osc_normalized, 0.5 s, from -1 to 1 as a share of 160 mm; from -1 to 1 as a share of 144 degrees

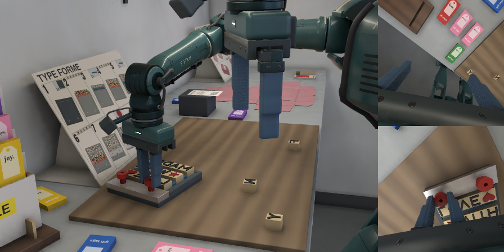R 530 -36 64, 1 0 -100, 75 -66 0, 25. L 353 270 288, 0 0 -100, 18 -98 0, 110. Base. Camera 407 775 430, 5 -95 -30, -100 -4 -3

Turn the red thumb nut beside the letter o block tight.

[0.001, 0.000, -0.004, 0.000, 0.001, -0.441, 0.73, 0.000, 0.000, 0.000, 0.000, 0.000, 0.000, -1.00, 0.000, 0.000, 0.000]
